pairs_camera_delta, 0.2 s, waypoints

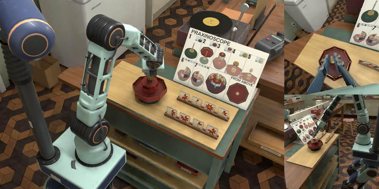R 39 -108 1567, -5 16 99, 100 -5 5, 16. Base. Camera 1996, 0 -71 -70

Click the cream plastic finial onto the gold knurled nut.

position x=+0 y=+1 z=+1 grip=-16 | base forward=+0 left=+0 turn_left=+0.0
